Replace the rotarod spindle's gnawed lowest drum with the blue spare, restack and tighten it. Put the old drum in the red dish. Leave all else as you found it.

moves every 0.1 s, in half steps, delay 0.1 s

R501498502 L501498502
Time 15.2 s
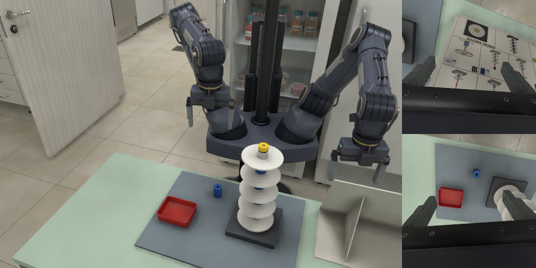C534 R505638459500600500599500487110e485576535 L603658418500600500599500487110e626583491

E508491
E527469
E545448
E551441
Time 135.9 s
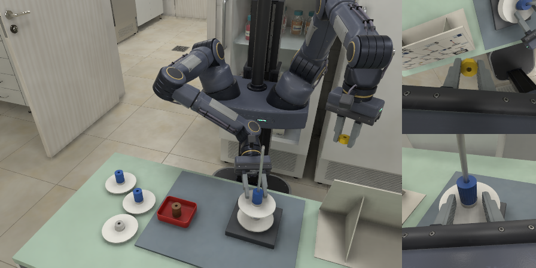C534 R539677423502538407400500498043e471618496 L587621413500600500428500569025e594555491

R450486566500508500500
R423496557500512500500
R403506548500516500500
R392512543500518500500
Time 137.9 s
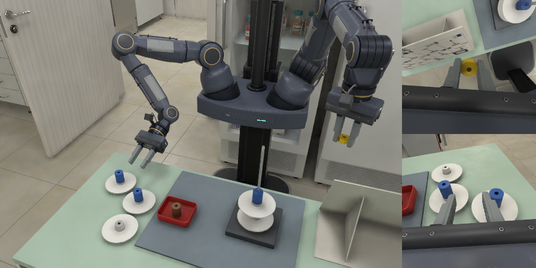C534 R437685471454538420414501550043e425605554 L587621413500600500428500569025e594555491

R453516512
R481510505
R495502504
hold
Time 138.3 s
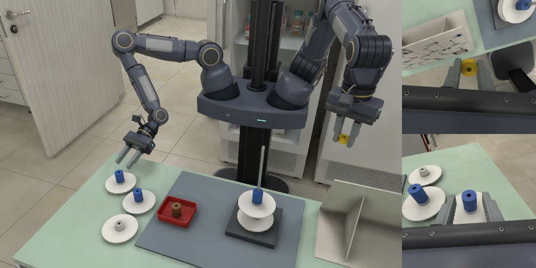C534 R425688475450538422416501555043e424606559 L586621413500600500428500569025e594555491

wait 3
R502498499
R504498499
hold
hold
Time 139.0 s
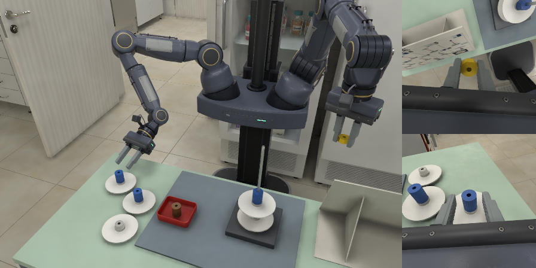C534 R426688474450538422416501555043e424606559 L586621413500600500428500569025e594555491

R503498501
hold
R499506498501502502500
R494524490
R488538481
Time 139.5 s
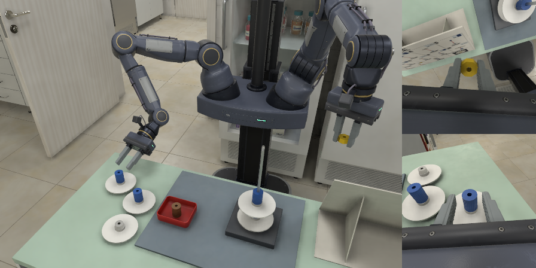C534 R426690474449538423417500555043e424607558 L587621413500600500428500569025e594555491

R484546476
R485544478e501542476
R492536484e502530478
R495522491
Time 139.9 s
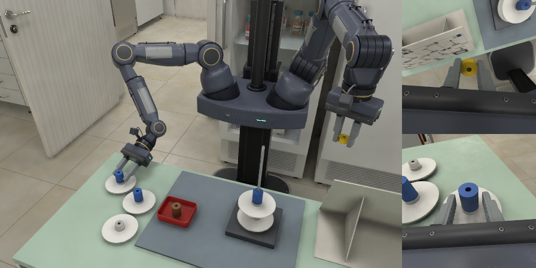C534 R422699469449538423417500555043e423616554 L586621413500600500428500569025e594555491

R497510499
hold
hold
R503498501498500501460
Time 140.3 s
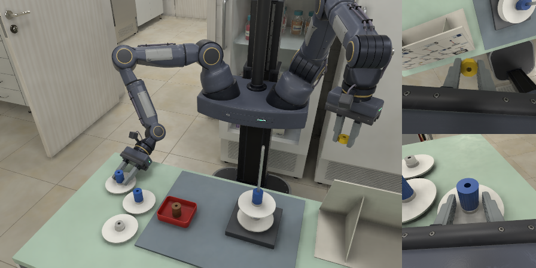C534 R422702468449538423417500555043e424618553 L586621413500600500428500569025e594555491

R503498501498500501460
R501498502500500500460
hold
R503498501500500500471
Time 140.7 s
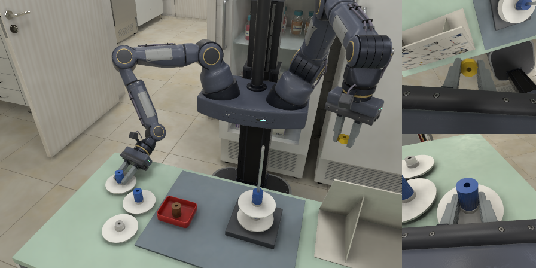C534 R422702468449537423417500555029e424619553 L586621413500600500428500569025e594555491

hold
hold
hold
hold
R500498500
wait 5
R501498502
hold
hold
R503472501
R508444499
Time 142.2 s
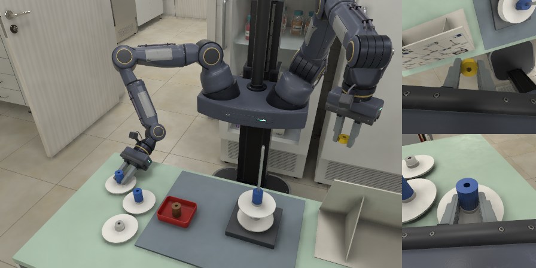C534 R422702468449538423417500555029e424619553 L586621413500600500428500569025e594555491

R524420491501498502500
R544412481501494502500
R566414470500488500500
R581426467500484500500
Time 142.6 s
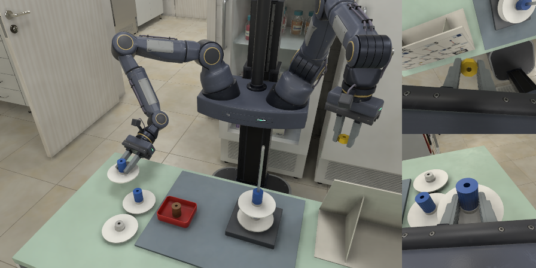C534 R428685465451538422415499553029e425606553 L586621413500600500428500569025e594555491

R590430461498482501500e526448467
R590430461498484501500
R590430461500484500500
R591430463500484500500
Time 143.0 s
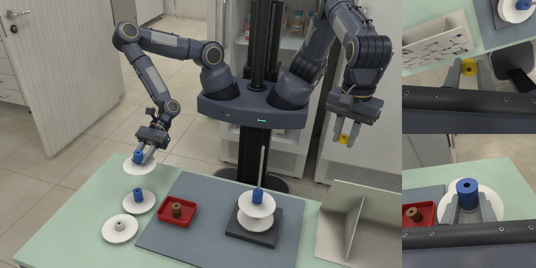C534 R447670457461537416409499542029e430594547 L586621413500600500428500569025e594555491

R589432464500484500500
R589432464500482500500
R589434464500482500500
R589432464498484501500
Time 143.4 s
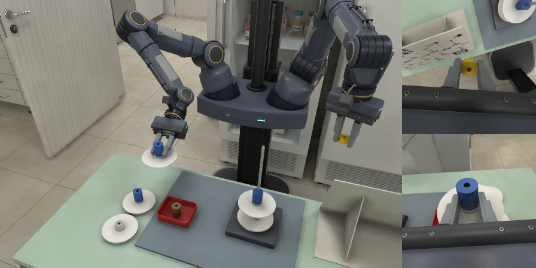C534 R466656449472538412405499530029e438584541 L587621413500600500428500569025e594555491

R587432464498484501500
R587432464500484500500
R587432464500484500500
R591432463500484500500
